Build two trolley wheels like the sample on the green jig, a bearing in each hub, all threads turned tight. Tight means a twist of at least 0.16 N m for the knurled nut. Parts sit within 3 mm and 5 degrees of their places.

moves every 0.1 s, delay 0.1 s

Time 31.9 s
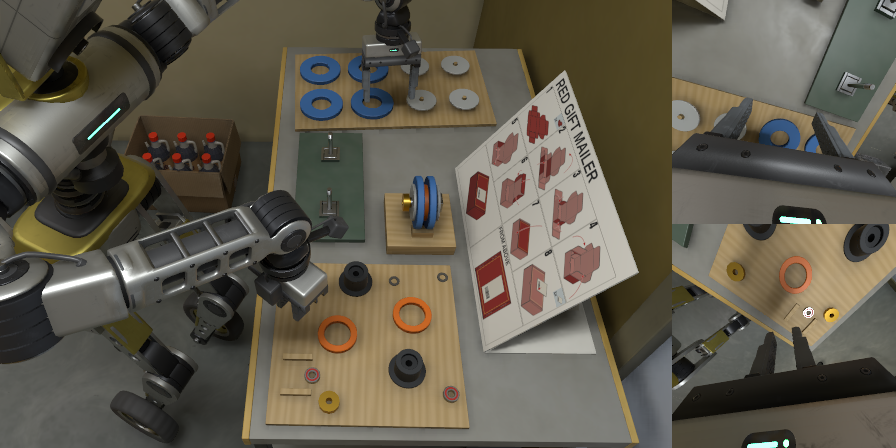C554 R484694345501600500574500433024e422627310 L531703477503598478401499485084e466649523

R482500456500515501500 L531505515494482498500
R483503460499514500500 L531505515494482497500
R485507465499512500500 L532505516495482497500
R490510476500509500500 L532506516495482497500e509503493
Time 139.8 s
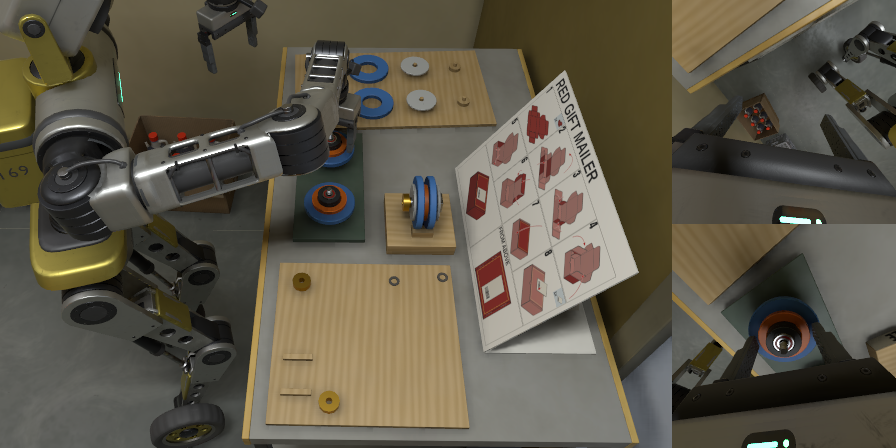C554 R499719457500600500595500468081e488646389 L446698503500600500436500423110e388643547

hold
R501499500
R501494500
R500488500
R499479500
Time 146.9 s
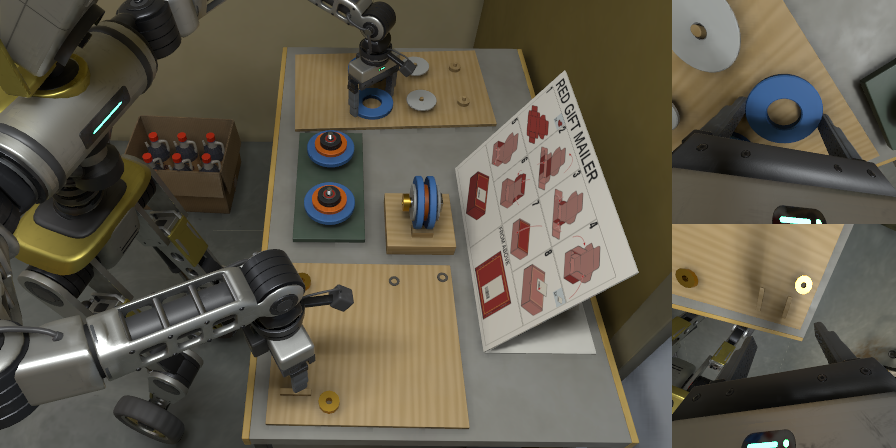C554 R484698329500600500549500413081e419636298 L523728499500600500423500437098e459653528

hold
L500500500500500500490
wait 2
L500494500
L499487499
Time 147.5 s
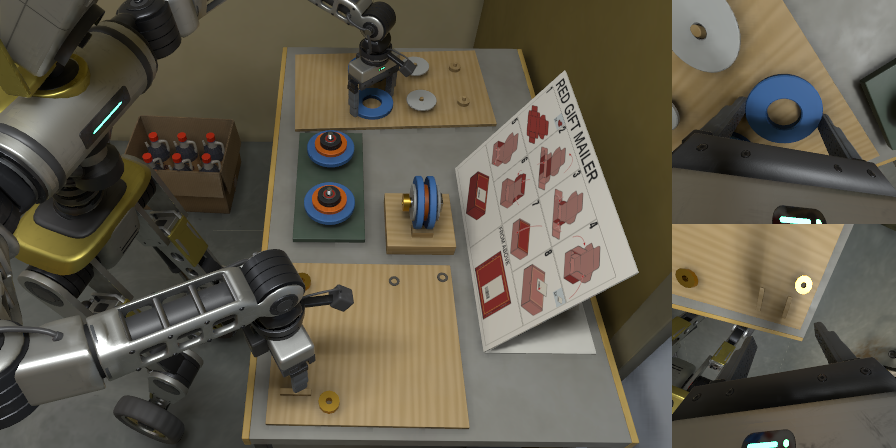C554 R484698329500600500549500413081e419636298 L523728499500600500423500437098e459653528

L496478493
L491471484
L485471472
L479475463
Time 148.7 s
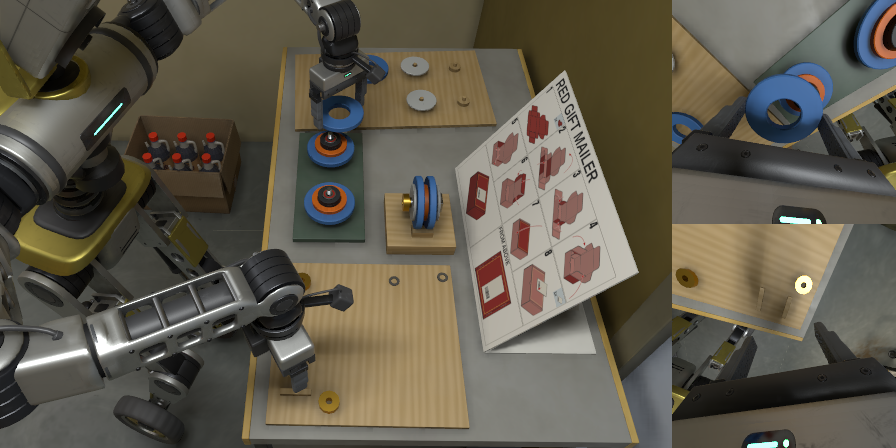C554 R484698329500600500549500413081e419636299 L503704464501600500423500437098e463647524

L492502487
L495504492
L498505496
L500504498
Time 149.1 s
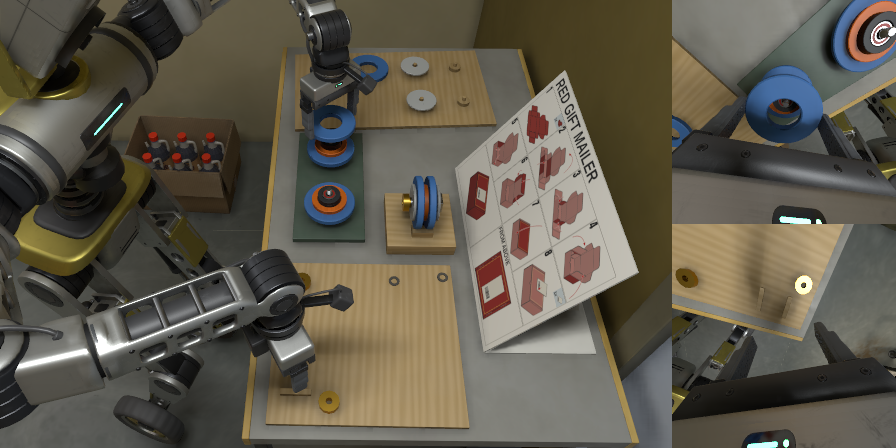C554 R484698329500600500549500413081e419636299 L499705458500600500423500437098e466647522

hold
hold
hold
L500503501
L500506501
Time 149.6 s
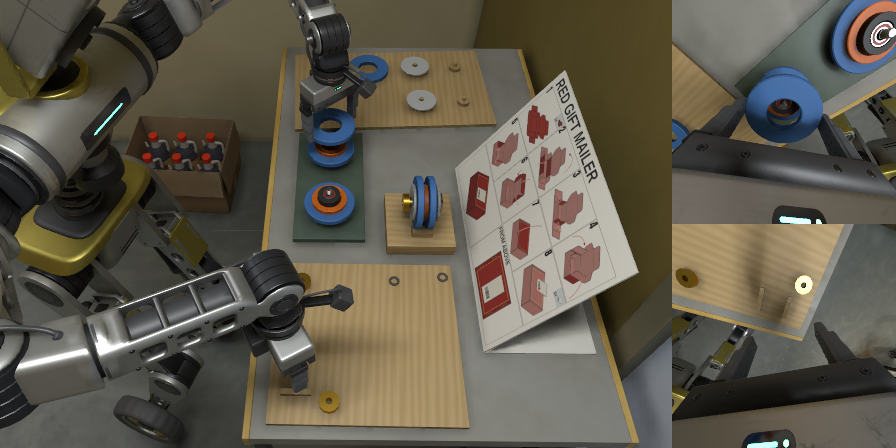C554 R484698329500600500549500413081e419636299 L499706457500600500423500437098e467647522

L500510501
L500513500
L500512500
L500508500500501500500
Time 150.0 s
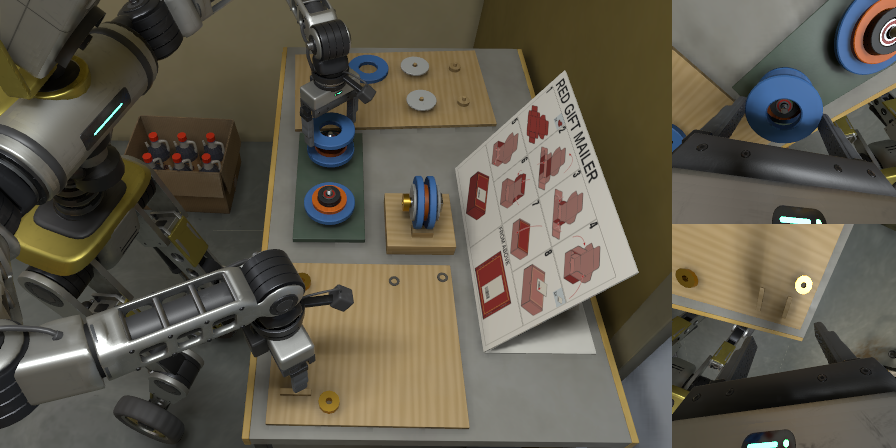C554 R484698329500600500549500413081e419636299 L499710458500600500423500437098e467648522

L500506500500507500500
L500507500500513500500
L500507500500516500500
L500507500500516500500e501498499
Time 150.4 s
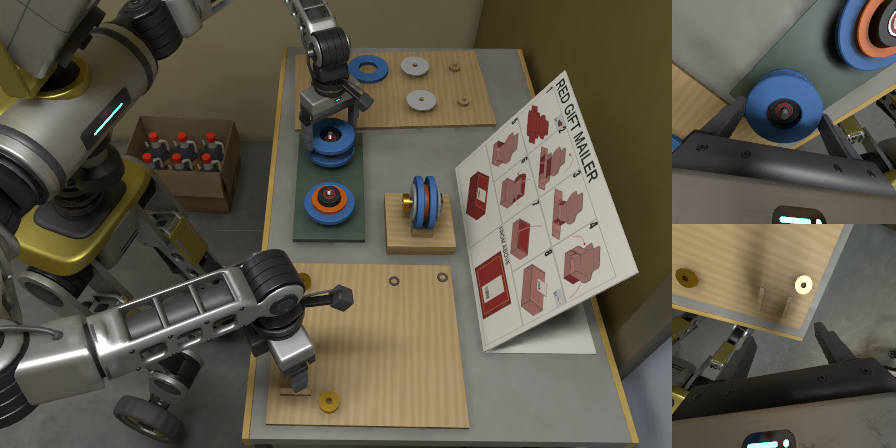C554 R484698329500600500549500413081e419636299 L499713458500600500417500445098e467649522

L500506500500510500500
L500504500
L500503500
L500501500500500500500
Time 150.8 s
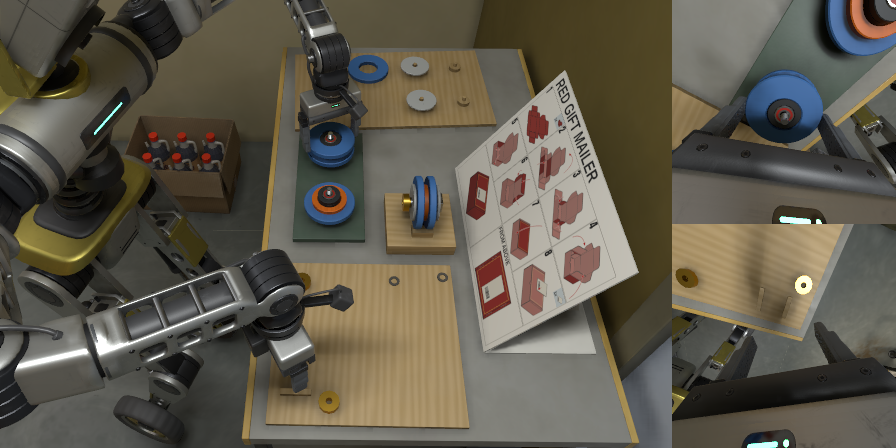C554 R484698329500600500549500413081e419636299 L499716458500600500409500458098e468648521

hold
hold
L499501500500500500512
hold
hold
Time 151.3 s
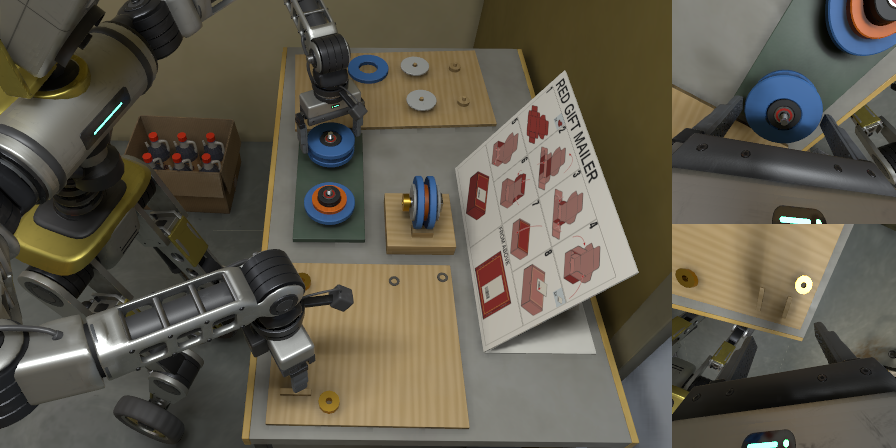C554 R484698329500600500549500413081e419636299 L499716458500600500409500458110e467648521

hold
L500497500
L500491500
L502482504
L504473512500498500500
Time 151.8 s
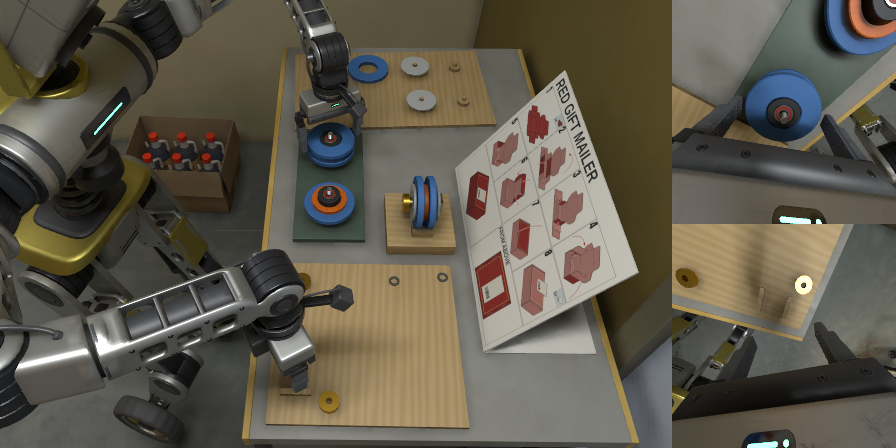C554 R484698329500600500549500413081e419636299 L499715458500600500409500458110e467648521

L508473524500497500500
L512481538500496500500
L515491548500495500500
L516498551500495500500
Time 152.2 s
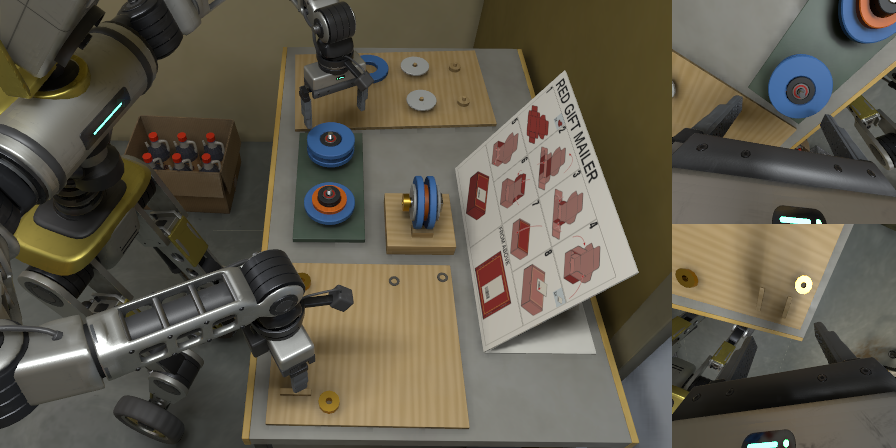C554 R484698329500600500549500413081e419636299 L502705467500600500411500454110e460649527

L516503551501496500500
L516505550501496500500
L516506550501496500500
L515506551500495500500
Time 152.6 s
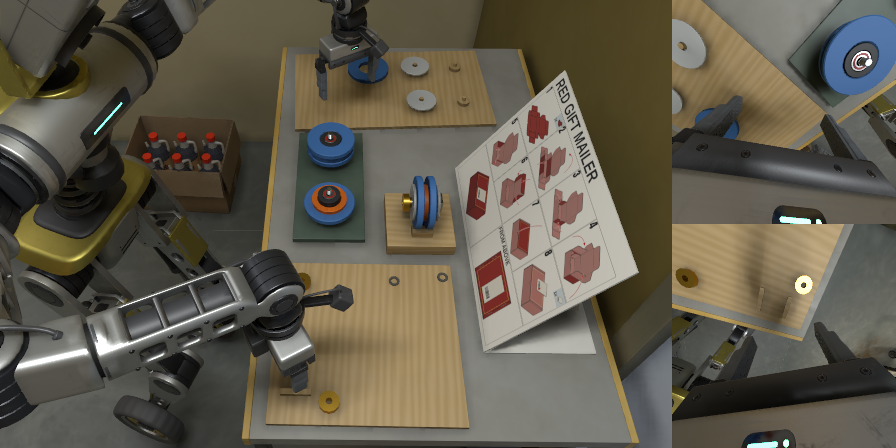C554 R484698329500600500549500413081e419636299 L509705489500600500414500449110e451653532

L515507550500495500500
L515508548501496500500
L515511545501496500500
L514514543500496499500
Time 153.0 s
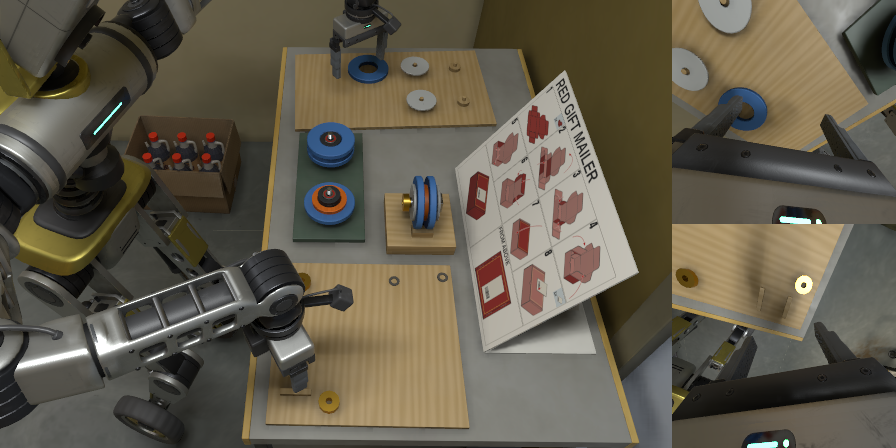C554 R484698329500600500549500413081e419636299 L515708511499600500418499443110e447654534

L512518539500496499500
L510523532501496500500
L507523522501497500500
L504519512
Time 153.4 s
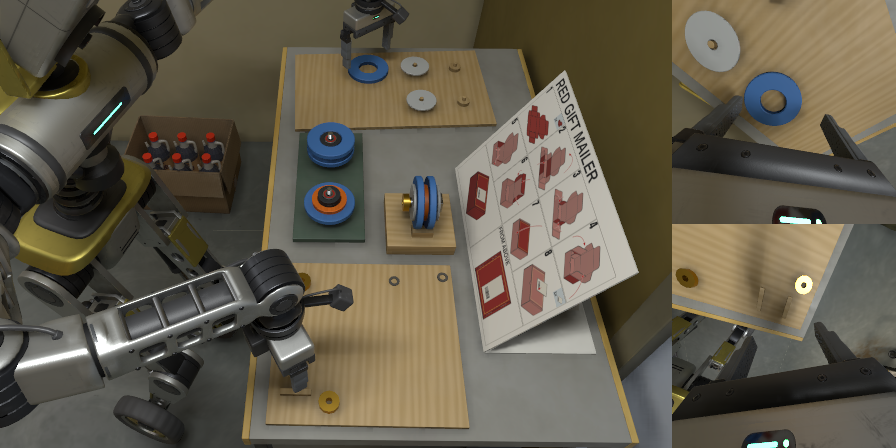C554 R484698329500600500549500413081e419636299 L520716528500600499421499438110e449654533

L501511504
L500505500
hold
hold
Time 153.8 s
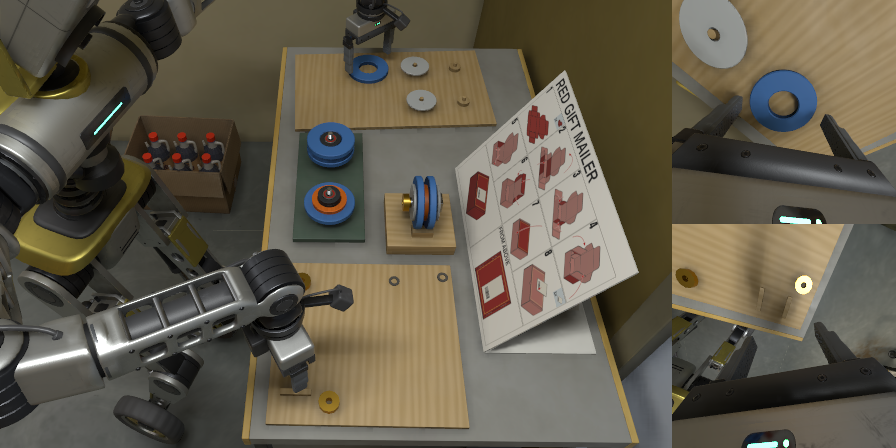C554 R484698329500600500549500413081e419636299 L521721531500600500422500437110e450654532

L500500500500499500500
hold
hold
L501503500
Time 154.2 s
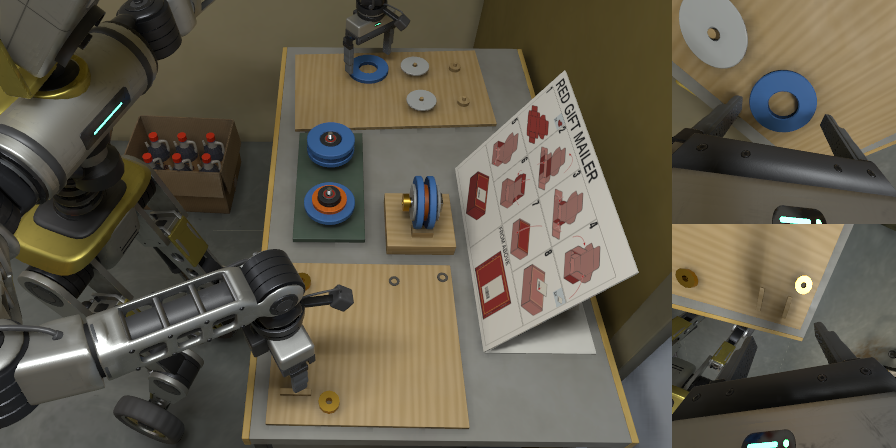C554 R484698329500600500549500413081e419636299 L521722531500600500423500437110e450654532

L501506500
L501511501
L500513501
L500511500
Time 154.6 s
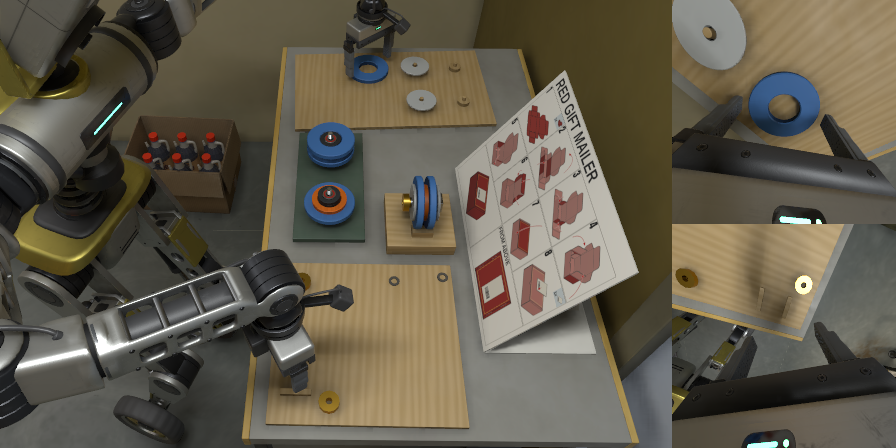C554 R484698329500600500549500413081e419636299 L521725531500600500423500437110e451654532

L500507500
L500504500
hold
hold
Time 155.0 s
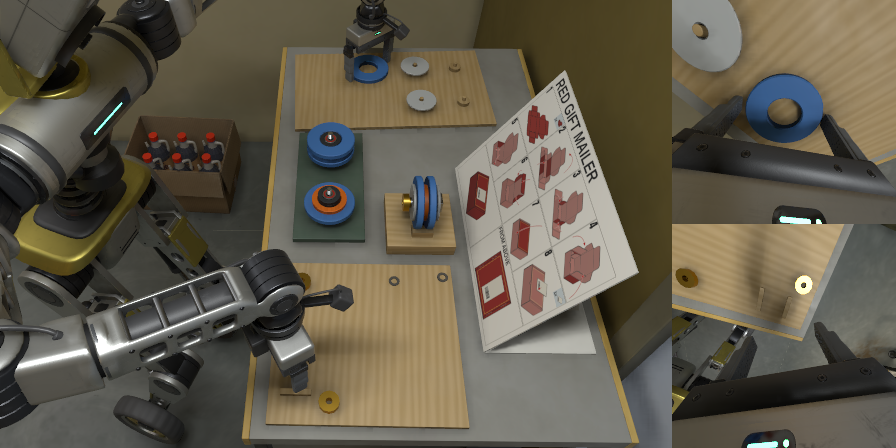C554 R484698329500600500549500413081e419636299 L521728531500600500423500437110e452654532

L500499500500500500482
hold
hold
hold
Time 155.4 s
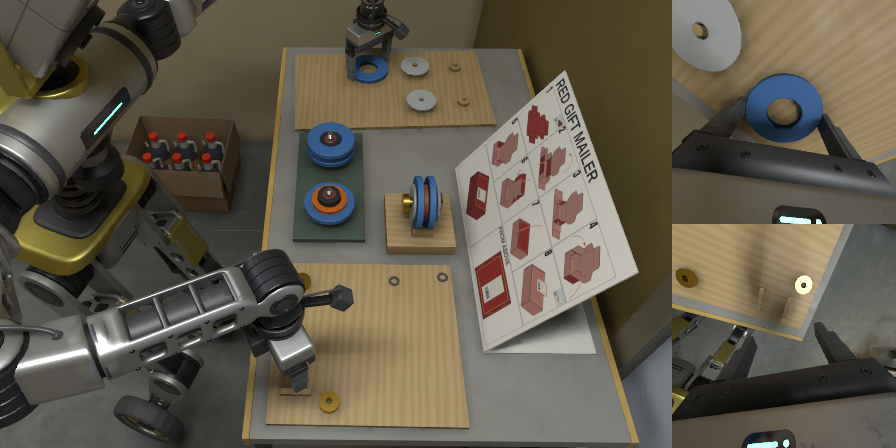C554 R484698329500600500549500413081e419636299 L521728531500600500423500437098e452654532

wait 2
L500494500500500500490
L500486498
L498476489
L495470477
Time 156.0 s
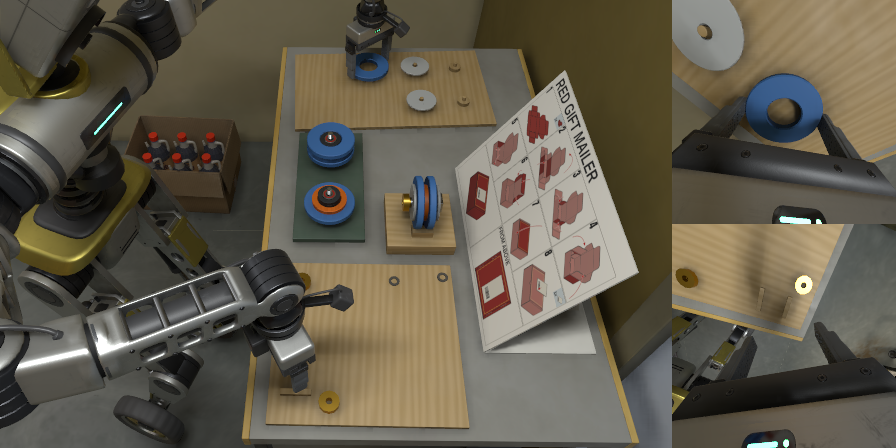C554 R484698329500600500549500413081e419636299 L521725531500600500423500437098e451654532

L492472465
L491478454
L489483449
L489487447
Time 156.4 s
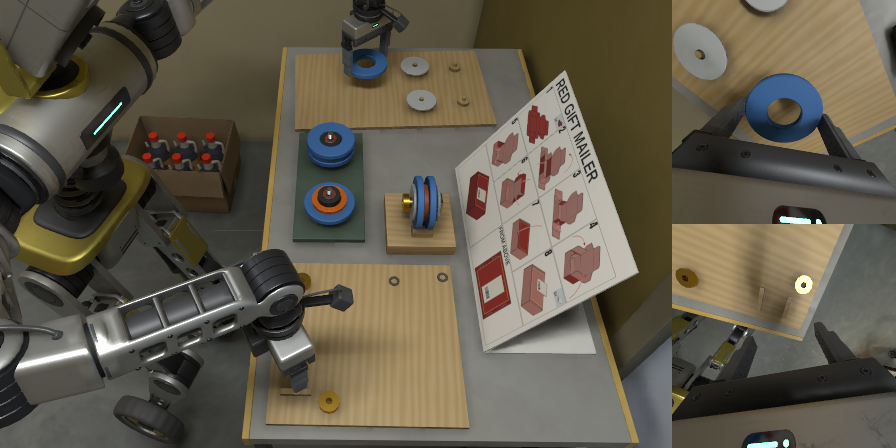C554 R484698329500600500549500413081e419636299 L519714517500600500423500437098e448654533

L489490447
L489492446
L489493446
L488494446
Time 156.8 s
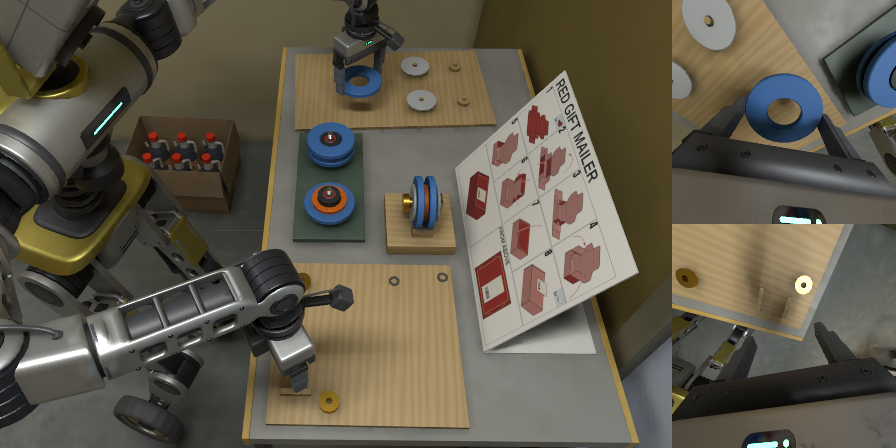C554 R484698329500600500549500413081e419636299 L514709494500600500423500436098e452653531

L488494446e522493486
L488494447e524490483
L489494447
L489494447
